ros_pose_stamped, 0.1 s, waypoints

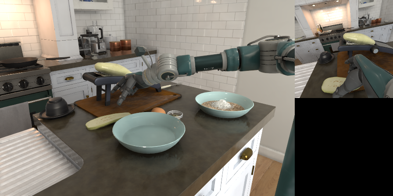R 695 -174 101, 35 64 -68, 90 -42 7, 67, tips 15 -10 124, 15 102 125, 6 43 74, -10 40 66, -21 39 60. Camera 92 257 362, 67 -66 -35, -70 -71 -2
pose: {position: {x: 0.6952, y: -0.1739, z: 0.1014}, orientation: {x: -0.766, y: -0.504, z: -0.353, w: 0.185}}
gripper: {position: 0.0674}
thumb: {thumb_x: 0.0150, thumb_y: -0.0099, thumb_z: 0.1237}
index: {index_x: 0.0154, index_y: 0.1017, index_z: 0.1251}
middle: {middle_x: 0.0060, middle_y: 0.0433, middle_z: 0.0742}
ring: {ring_x: -0.0098, ring_y: 0.0400, ring_z: 0.0660}
little: {little_x: -0.0215, little_y: 0.0391, little_z: 0.0597}

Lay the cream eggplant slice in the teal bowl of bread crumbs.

pose: {position: {x: 0.6987, y: -0.1634, z: 0.0864}, orientation: {x: -0.762, y: -0.522, z: -0.338, w: 0.180}}
gripper: {position: 0.0541}
thumb: {thumb_x: 0.0151, thumb_y: 0.0000, thumb_z: 0.1241}
index: {index_x: 0.0154, index_y: 0.0937, index_z: 0.1261}
middle: {middle_x: 0.0059, middle_y: 0.0431, middle_z: 0.0748}
ring: {ring_x: -0.0098, ring_y: 0.0402, ring_z: 0.0660}
little: {little_x: -0.0213, little_y: 0.0391, little_z: 0.0597}
